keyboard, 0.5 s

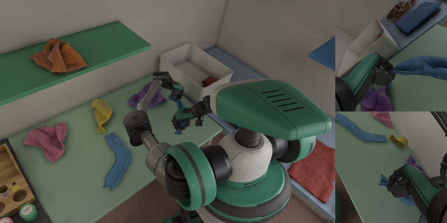R 146 939 783, 1 100 -1, -95 1 33, 1, tips 16 43 122, 21 59 125, 4 59 124, -12 56 122, -28 58 109. L 129 937 984, 1 100 0, -78 1 -63, 2, tips 16 -42 122, 21 -59 125, 4 -59 124, -12 -55 122, -28 -58 109. Base. Camera 1015, 6 72 69, 100 -9 0

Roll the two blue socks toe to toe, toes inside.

R> a48 r17 s48 x1 L> a49 r17 s48 x2
